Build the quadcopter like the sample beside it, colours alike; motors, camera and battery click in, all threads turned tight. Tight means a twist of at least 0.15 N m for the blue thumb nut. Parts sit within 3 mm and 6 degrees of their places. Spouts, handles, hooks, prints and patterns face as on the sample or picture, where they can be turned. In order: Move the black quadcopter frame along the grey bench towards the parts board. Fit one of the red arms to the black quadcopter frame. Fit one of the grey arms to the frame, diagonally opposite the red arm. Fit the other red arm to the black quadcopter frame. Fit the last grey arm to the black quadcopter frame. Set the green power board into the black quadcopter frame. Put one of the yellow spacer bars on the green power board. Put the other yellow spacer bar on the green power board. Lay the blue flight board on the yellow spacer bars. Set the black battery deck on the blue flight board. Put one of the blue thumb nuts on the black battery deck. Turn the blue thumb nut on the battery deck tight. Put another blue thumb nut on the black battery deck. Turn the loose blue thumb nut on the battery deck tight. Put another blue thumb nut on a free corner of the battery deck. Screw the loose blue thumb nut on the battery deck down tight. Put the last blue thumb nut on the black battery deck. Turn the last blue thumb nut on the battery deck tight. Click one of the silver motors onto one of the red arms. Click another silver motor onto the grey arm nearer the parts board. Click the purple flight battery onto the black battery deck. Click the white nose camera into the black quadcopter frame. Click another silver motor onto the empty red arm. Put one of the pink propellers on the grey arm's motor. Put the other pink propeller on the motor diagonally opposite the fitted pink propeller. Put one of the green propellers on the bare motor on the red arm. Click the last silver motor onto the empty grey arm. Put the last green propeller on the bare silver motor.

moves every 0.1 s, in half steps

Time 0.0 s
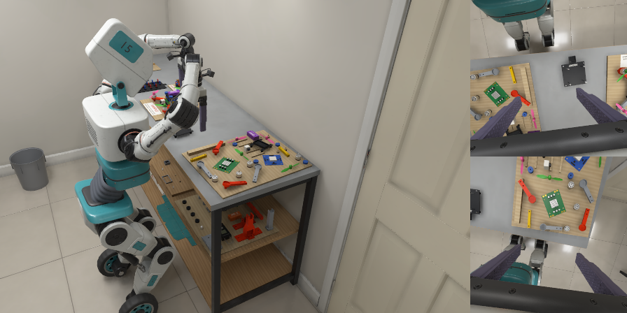C533 R463688605500600500554500416128e462640532 L448689680500600500446500584128e377636702

hold
R500496500 L500496500
R500484500e500484500 L500484500e500484500
R500470500e500468500 L500470500e500468500
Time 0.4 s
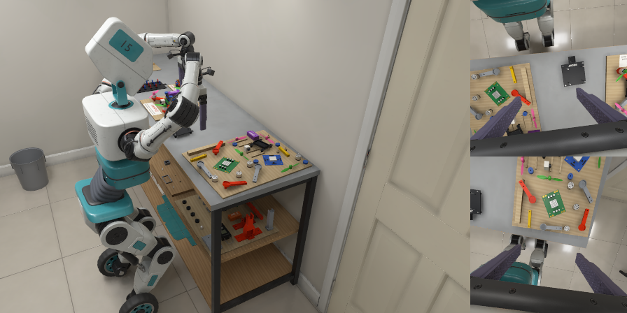C533 R463685605500600500554500416128e462639532 L448687680500600500446500584128e377635702

R500458500e500458500 L500458500e500458500
R500448500e498456501 L500450500e501456497
R500448500e498456501 L500450500e501458497
R500458500e500460500 L500456500e500460500
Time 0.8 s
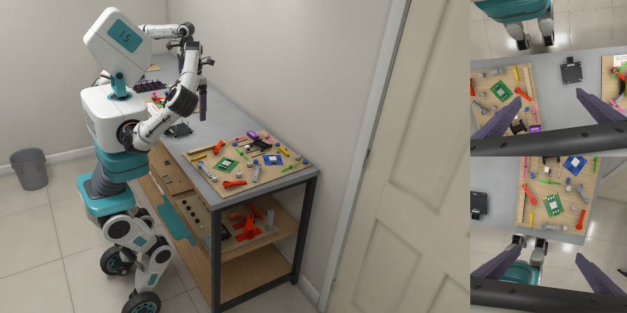C533 R463676605500600500554500416128e461629532 L448677680500600500446500584128e378625701

R500462500e500460500 L500462500e501460502
R500460500e500460500 L500460500e500458500
R500460500e500460500 L500460500e500460500
R500462500e500460500 L500460500e500460500
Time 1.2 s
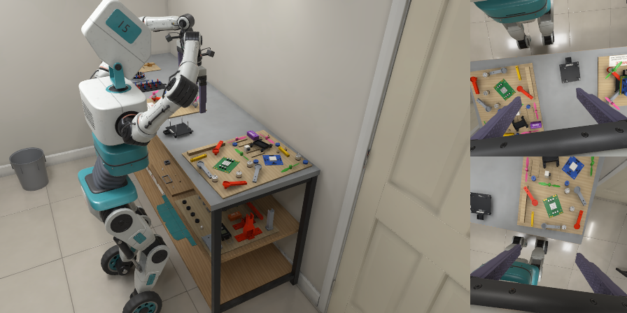C533 R463666605500600500554500416128e461620532 L448667680500600500446500584128e378616701

R500462500e500460500 L500462500e500460500
R500462500e500460500 L500462500e498460501
R500468500e502462499 L500468500e499462503
R500480500e503472498 L500480500e499470506
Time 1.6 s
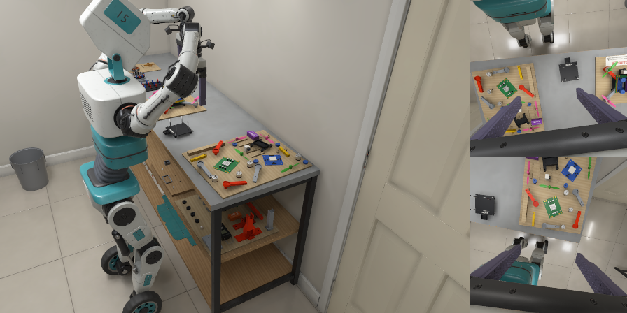C533 R463658605500600500554500416128e461611532 L448660680500600500446500584128e378608702

hold
hold
hold
hold
hold
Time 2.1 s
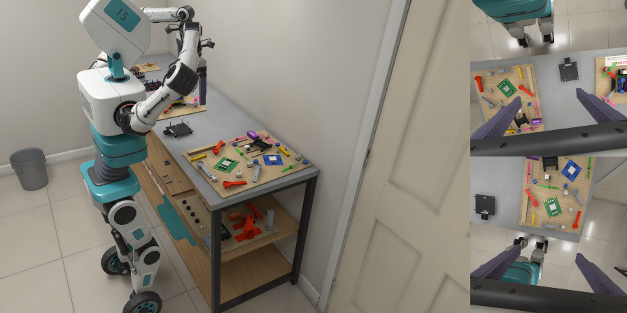C533 R463658605500600500554500416128e462610532 L448659680500600500446500584128e378606702

L500500500 B500500498
B499500490
B498500478
B497500465
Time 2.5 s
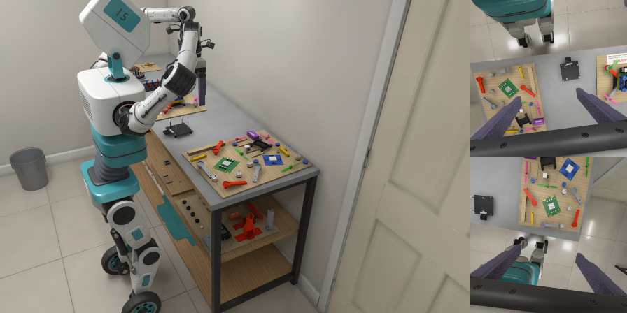C533 R463658602500600500551500414128e459610529 L450660678500600500449500586128e380606702

R501500497 L501498497 B497500454
R501500497 B496500444
L501500497 B495500437
L501500497 B495501431
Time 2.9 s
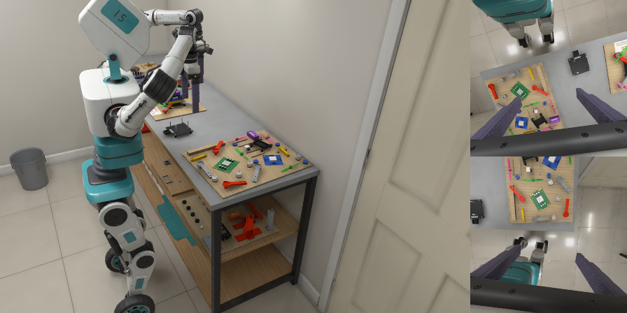C533 R460658585500600500537500407128e444610514 L460660662500600500463500593128e395606698

B495501426
B495500424
B494500424
R499500498 B494500426
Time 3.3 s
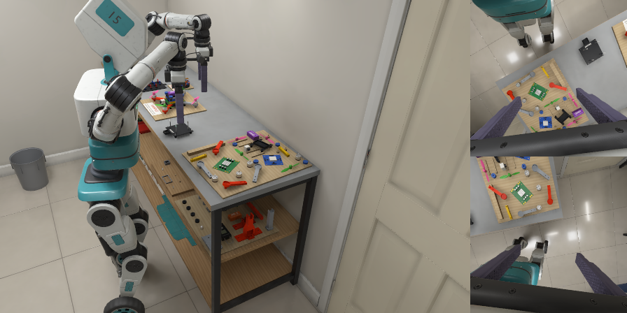C533 R451658564500600500515500401128e420610498 L469660639500600500485500599128e414606688

B495501431
B496501437
B496500445
B496500455
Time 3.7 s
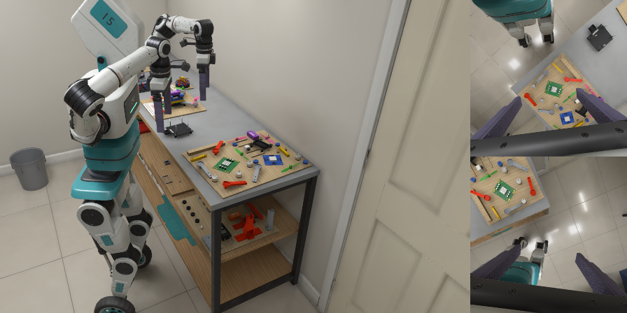C533 R440658548500600500495500400128e397610490 L472659618500600500505500600128e428606677

R500500500 B497500466
L499500503 B499500477
B500500489
R504500502 L502500503
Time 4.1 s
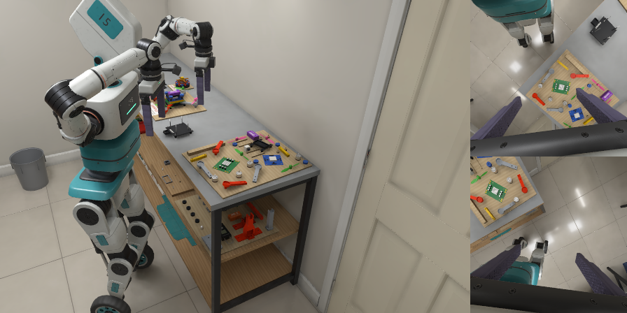C533 R435658543500600500487500401128e388610488 L473659610500600500512500599128e433606672

hold
hold
hold
hold
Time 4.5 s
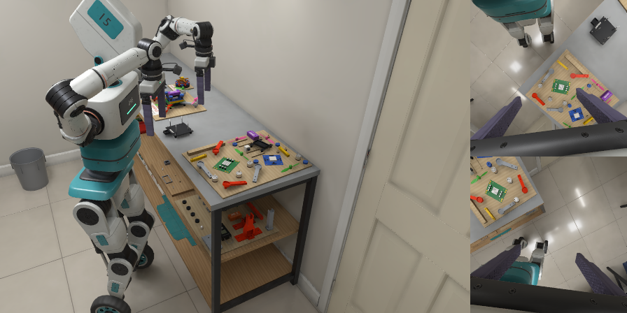C533 R436658543500600500488500401128e388610488 L473659611500600500512500599128e433606673

L497506509500498500500
L492514520500496500500
L487526538500492500500
L484538555500488500500
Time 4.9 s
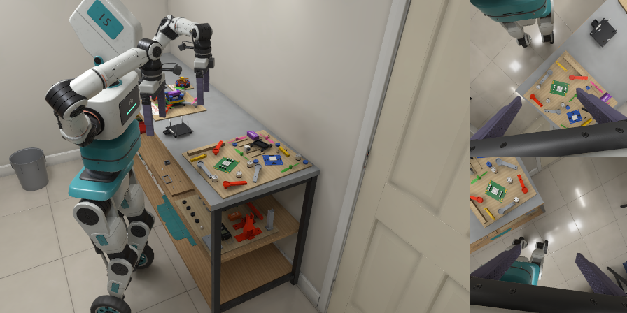C533 R436658543500600500488500401128e388610488 L471663615500600500509500600128e432607678

L478550571500486500500e479514575
L474556581500484500500e472518583
L473558587500484500500e470526584
L473560587501482502500
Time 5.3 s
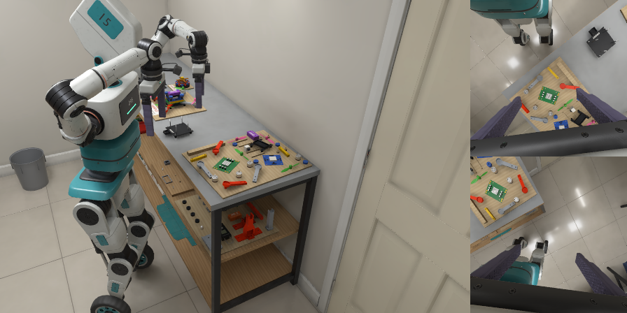C533 R436658543500600500488500401128e388610488 L466674632501600500498500600128e426611696

L473562584501482502500e479554585
L473560584501482502500
L473560584501484502500e474570581
L473558584500484500500e467580579
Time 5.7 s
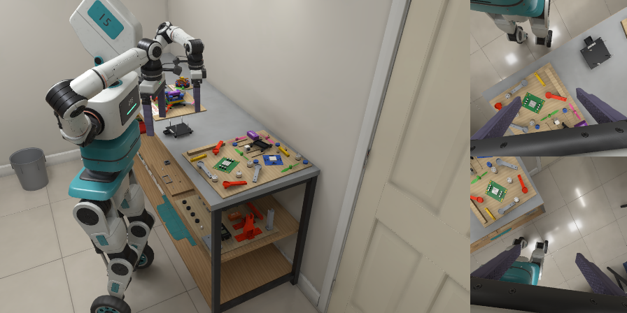C533 R436658543500600500488500401128e388610488 L460688650500600500484500599128e420624714

L474560586500482500500
L473560587501482502500
L471560585501484502500
L473560584503482501500
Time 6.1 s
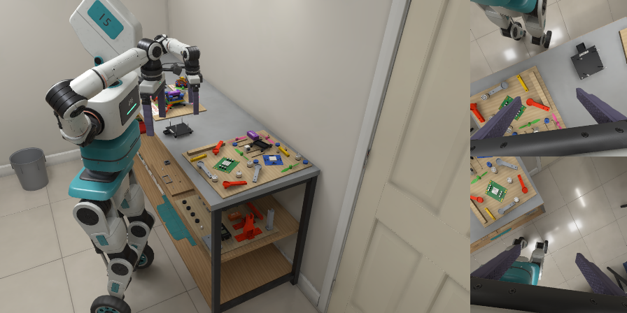C533 R436658543500600500488500401128e388610488 L454701669500600499472501596128e409644729

L471560585503482501500
L469560585503484501500
L462560579500484500500e420604519
L455558575500482500500e410588506
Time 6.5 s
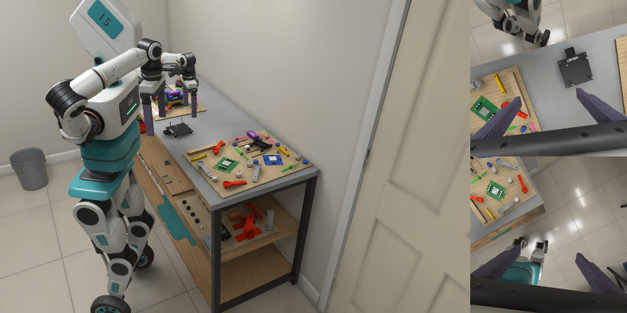C533 R436658543500600500488500401128e388610488 L447714687501600499459501591128e393668736

L445558572503482501500e395564500
L441554565503484501500e394540491
L445548555503486501500e399520487
L454540546501488502500e415506486
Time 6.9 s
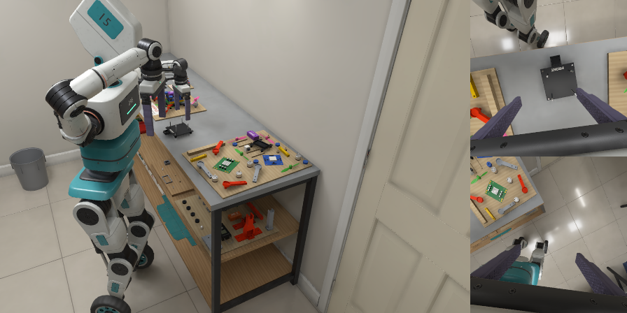C533 R436658543500600500488500401128e388610488 L435726701501600499448501586128e370678735

L468528534501492502500e442488489
L479520522501494502500e459484494
L487512514e478488496
L493506507502498499500e485498496
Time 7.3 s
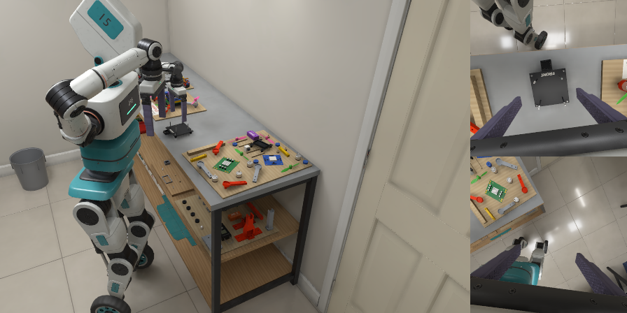C533 R436658543500600500488500401128e388610488 L429731707500600500444500583128e360676733

hold
L500500500500500500500
L500500500
hold
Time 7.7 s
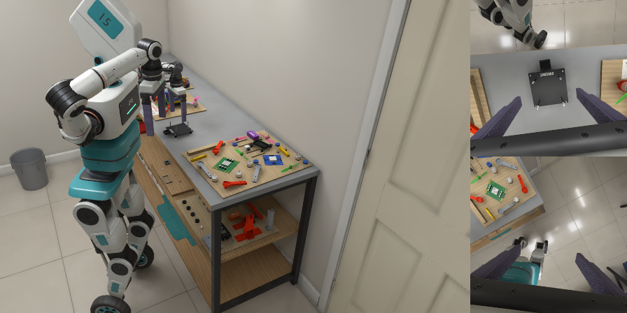C533 R436658543500600500488500401128e388610488 L429731707500600500444500583128e359676732

L500502500
L499512498
L499524498
L500542500
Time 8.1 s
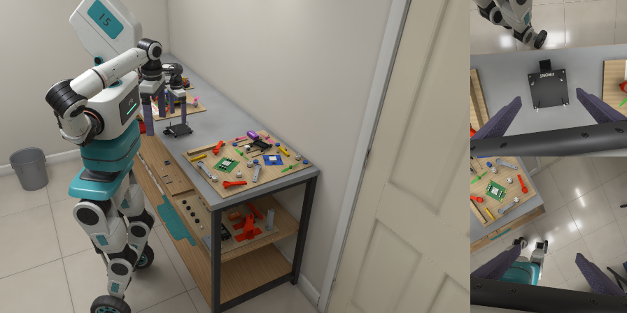C533 R436658543500600500488500401128e388610488 L429735707500600500444500583128e359676732

L500560500e496500498
L498568501e496502498
L500564500
L500552500
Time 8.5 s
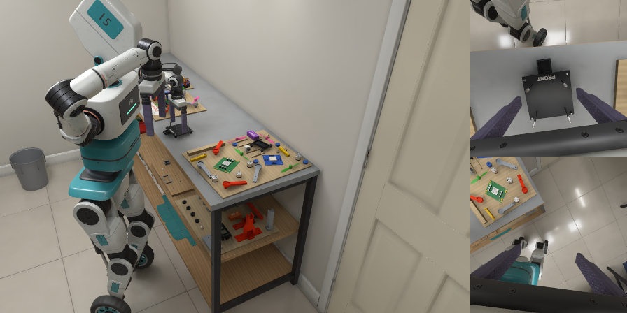C533 R436658543500600500488500401128e388610488 L429749707500600500444500583128e358675732

L500538500
L500524500
L500512500
L500504500
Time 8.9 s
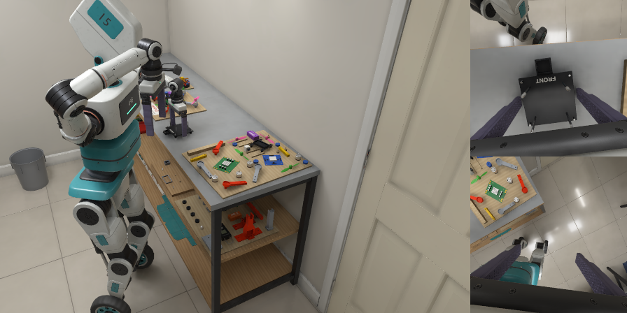C533 R436658543500600500488500401128e388610488 L429754707500600500444500583128e359674733

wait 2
L500500500500500500460
L500500500500500500460
L500500500500500500460
hold
L500500500500500500460
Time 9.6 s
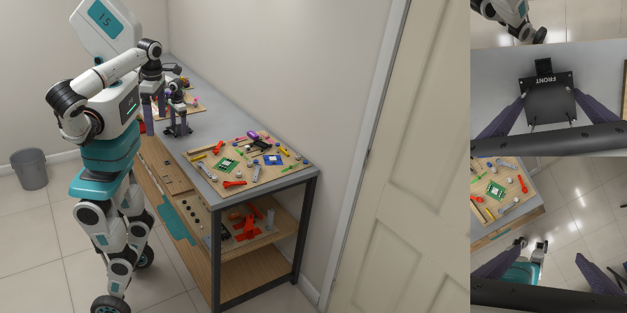C533 R436658543500600500488500401128e388610488 L429754707500600500444500583115e359674733

L500500500500500500490
L500500500500500500490
L500500500500500500490
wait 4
L503490501e499508498
L508478502
L535474508500502500500
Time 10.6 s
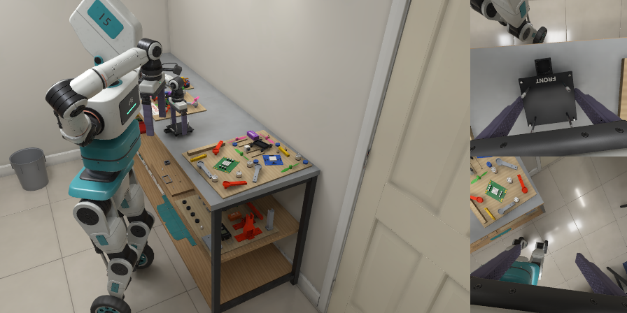C533 R436658543500600500488500401128e388610488 L430752707500600500444500583115e359675732

L562478513
L587488520500504500500
L602496524500504500500e601482516
L609500524500504500500
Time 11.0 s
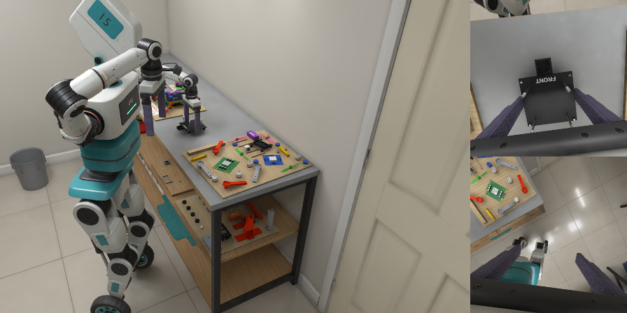C533 R436658543500600500488500401128e388610488 L447749711499600500446500584115e377671736

L610502526501506497500
L607502525
L602502524502504499500
L591502522502504499500
